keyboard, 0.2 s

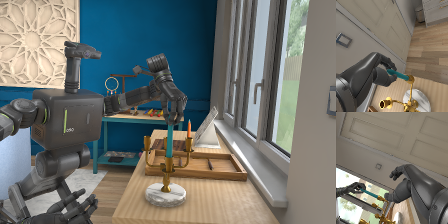R -206 331 625, 64 -42 64, 69 -5 -72, 50, tips 15 14 125, 24 79 125, 6 79 125, -10 40 66, -21 39 59. L 14 150 835, 1 100 -1, -62 1 79, 9, tips 15 -36 124, 24 -58 124, 6 -60 125, -10 -43 56, -22 -42 51. Base. Camera 499, 1 14 99, 100 -5 0

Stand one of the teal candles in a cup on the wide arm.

R> x1 L> f3 x9
